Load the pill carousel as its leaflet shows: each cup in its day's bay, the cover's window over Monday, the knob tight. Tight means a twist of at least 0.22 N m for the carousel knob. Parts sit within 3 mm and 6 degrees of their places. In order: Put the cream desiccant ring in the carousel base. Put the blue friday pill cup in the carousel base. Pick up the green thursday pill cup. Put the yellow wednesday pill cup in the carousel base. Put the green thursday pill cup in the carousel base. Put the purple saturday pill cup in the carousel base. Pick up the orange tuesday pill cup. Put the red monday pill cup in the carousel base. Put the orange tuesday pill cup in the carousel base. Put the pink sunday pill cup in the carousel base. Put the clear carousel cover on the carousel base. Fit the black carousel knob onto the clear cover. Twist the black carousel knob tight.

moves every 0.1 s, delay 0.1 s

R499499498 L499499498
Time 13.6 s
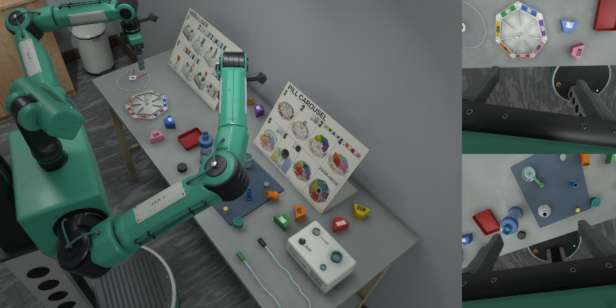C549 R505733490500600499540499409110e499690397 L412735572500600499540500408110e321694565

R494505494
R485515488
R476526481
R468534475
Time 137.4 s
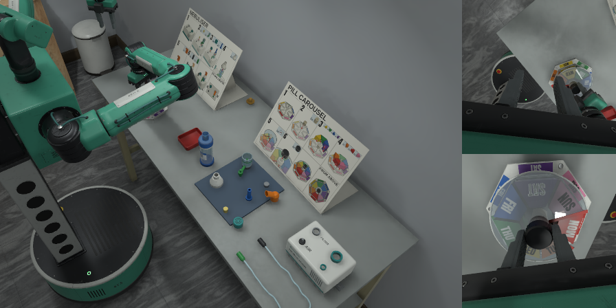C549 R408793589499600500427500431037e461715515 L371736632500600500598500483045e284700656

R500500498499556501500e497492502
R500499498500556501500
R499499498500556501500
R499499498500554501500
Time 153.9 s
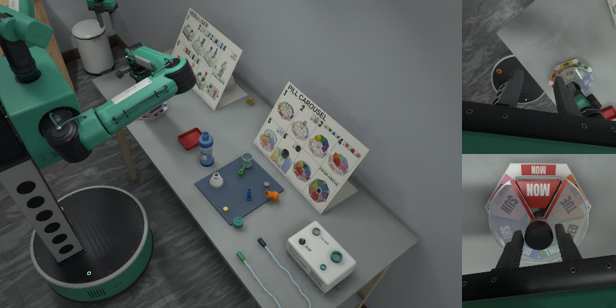C549 R408794589499600501415499552047e459711516 L371736632500600500598500483045e284700656

R500499499500440500500
R500499498501441500500e502507499
R500500498501441500500
R500499498501440499500
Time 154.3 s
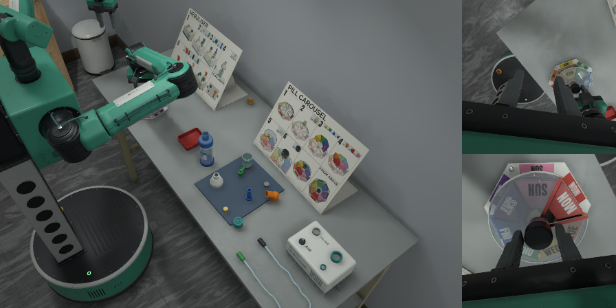C549 R408794589499600500405499469047e461714515 L371736632500600500598500483045e284700656

R499499499500440500500
R500499499500440500500
R500500499500440500500
R500500499501440500500e500504501
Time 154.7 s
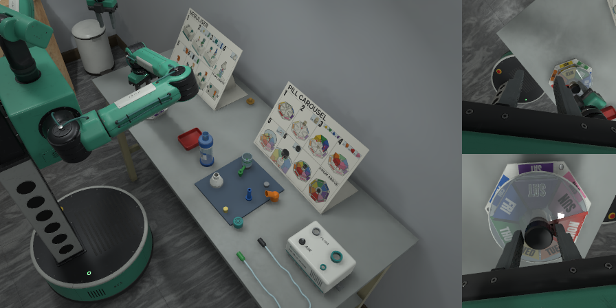C549 R408794589499600499464499407047e461718515 L371736632500600500598500483045e284700656

R500499499501441500500
R500499498500445500481
R500499498500464500500
hold
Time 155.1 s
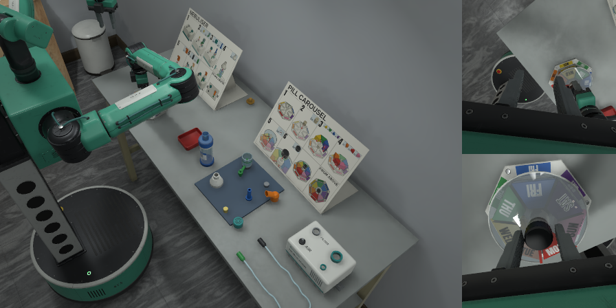C549 R408794589499600499535499406037e461719515 L371736632500600500598500483045e284700656

R499499498500498500500
hold
hold
R499499499500522500500
R499499499500544500500
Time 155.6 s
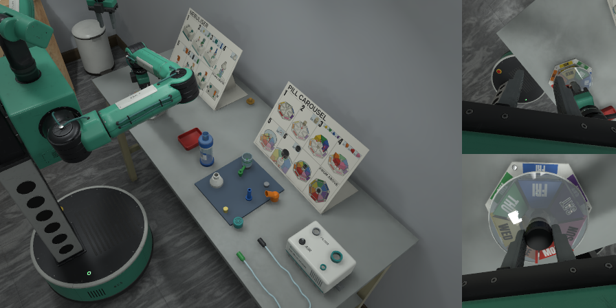C549 R408794589499600499526499404037e461719515 L371736632500600500598500483045e284700656

R499499499500554500500
R499499499500554500500
R499499499500554500500e499493500
R499499499500554500500
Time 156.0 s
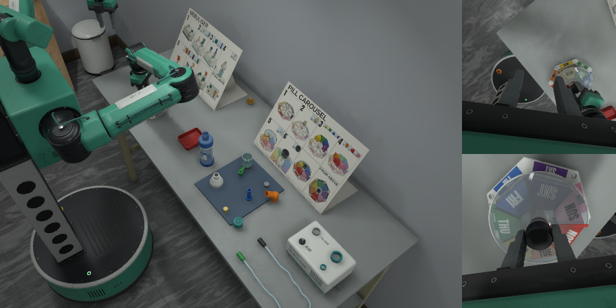C549 R408794589499600500450500413037e461717515 L371736632500600500598500483045e284700656

R499499499499554500500
R499499499499554500500
R499499499500554501500
R499499499500554501500e498493501
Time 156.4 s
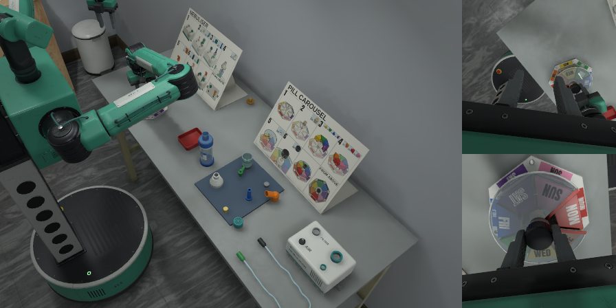C549 R408794589500600501401500483037e460715516 L371736632500600500598500483045e284700656

R499499499500554501500
R499499499500554501500
R499499499500555501500
R499499499500554501500
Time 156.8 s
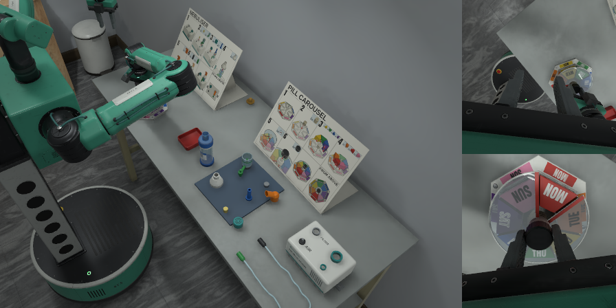C549 R408794589500600501414500550037e459711516 L371736632500600500598500483045e284700656

R499499499500549501500
R499499499500543501500
R499499499500533501500e497494502
R499499499500524501500
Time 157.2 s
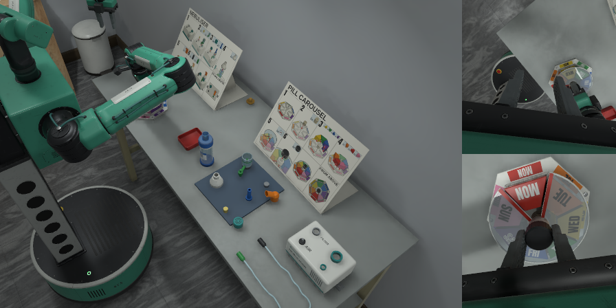C549 R408794589501600500459500591037e458708517 L371736632500600500598500483045e284700656

R499499499501513500500
R500499499501505500500
hold
hold
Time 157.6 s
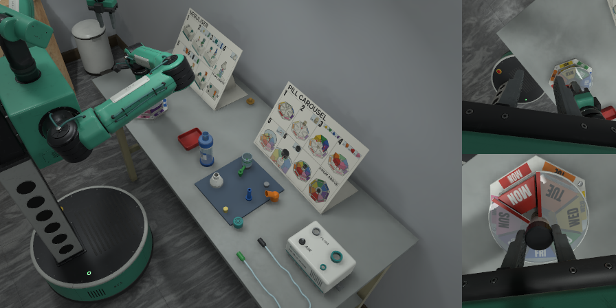C549 R408794589501600501470500595037e458707517 L371736632500600500598500483045e284700656

R499499499500508501500
R499499499500515501500
R499499499501518500500
R500499499501517500500
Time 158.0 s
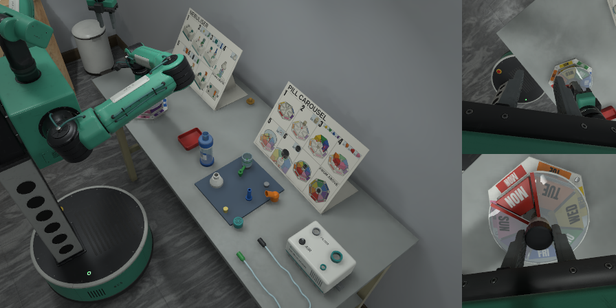C549 R408794589501600500486500599037e457706517 L371736632500600500598500483045e284700656

R500499499500512500500
hold
hold
R500499499500507500500
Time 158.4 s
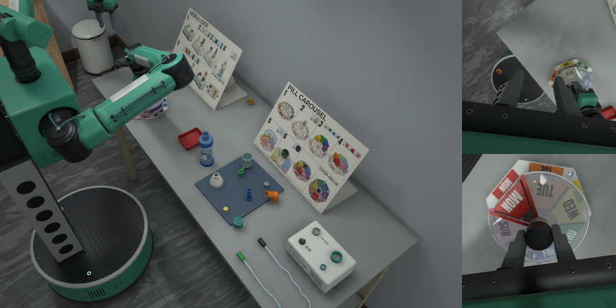C549 R408794589501600500497500600037e457706517 L371736632500600500598500483045e284700656

R500499499500512500500
R500499499500510500500
hold
hold
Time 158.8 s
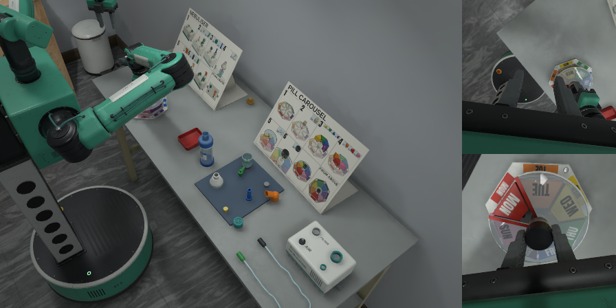C549 R408794589501600500507500600037e457706517 L371736632500600500598500483045e284700656

R500499499501501500523
hold
R500499498500501500500
hold
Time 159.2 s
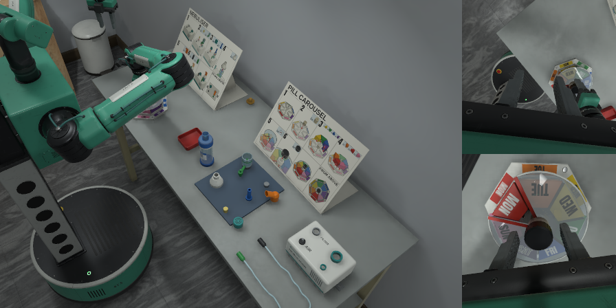C549 R408794589501600501507499600060e457705517 L371736632500600500598500483045e284700656

R499497499
R499488499
R500476498
R500461493
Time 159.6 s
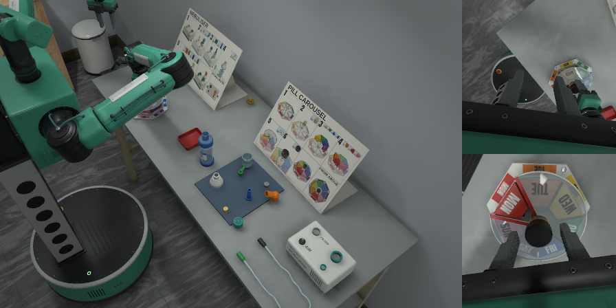C549 R408788589501600500508500600060e457703516 L371736632500600500598500483045e284700656

R500450488
R500446482
R501447479
R501455481
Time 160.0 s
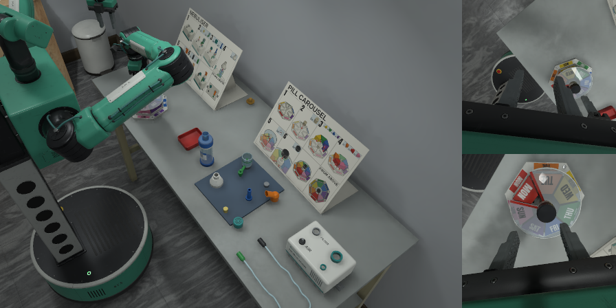C549 R409768583501600501508499600060e458691507 L371736632500600500598500483045e284700656

R500466485
R500482491
R500493496
hold
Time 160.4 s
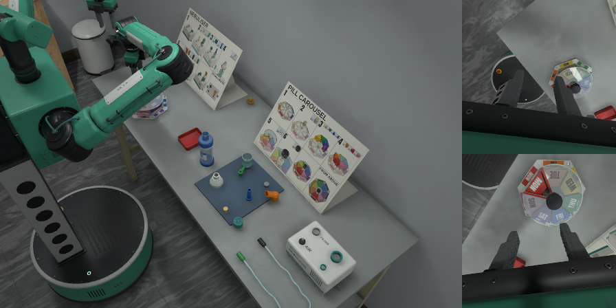C549 R409759579501600501508499600060e458687502 L371736632500600500598500483045e284700656

hold
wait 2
R500500498
hold
hold
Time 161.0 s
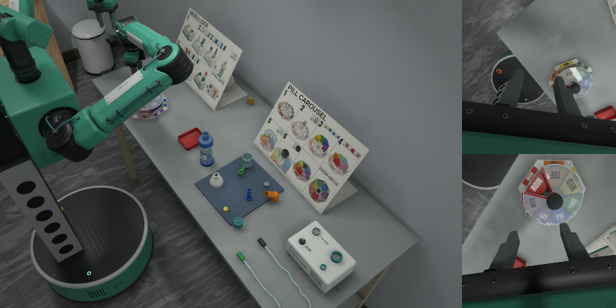C549 R409759579501600500508500600060e458687502 L371736632500600500598500483045e284700656

hold
R499499498
hold
hold
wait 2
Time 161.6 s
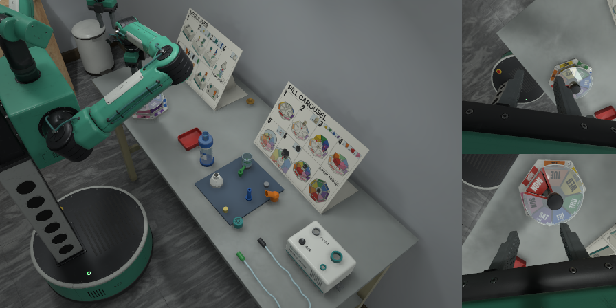C549 R409759579501600500508500600060e458687502 L371736632500600500598500483045e284700656

hold
hold
hold
hold
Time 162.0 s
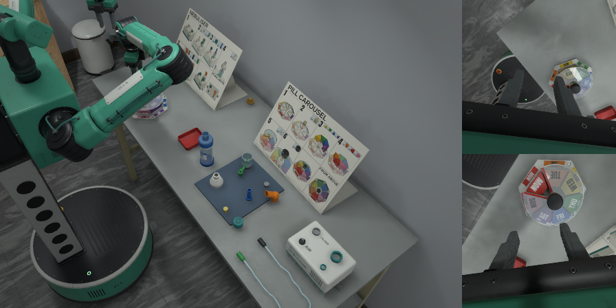C549 R409759579501600500508500600060e458687502 L371736632500600500598500483045e284700656

hold
